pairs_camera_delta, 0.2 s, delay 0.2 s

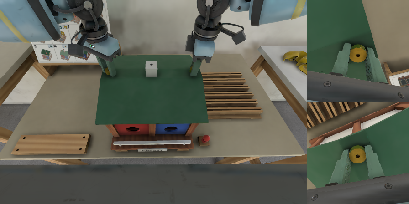R 143 -116 456, 1 56 83, -14 82 -56, 26. L -156 -111 455, -1 56 83, -85 -44 29, 26. Base. Head 0 56. Camera 1316, 0 -57 -83

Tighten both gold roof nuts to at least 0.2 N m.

R: position x=+1 y=+1 z=+1 rotation rx=+0.0 ry=+9.7 rz=+14.1 grip=-25 | L: position x=+1 y=+1 z=-1 rotation rx=-0.4 ry=+9.4 rz=+13.6 grip=-26 | base forward=+0 left=+0 turn_left=+0.0
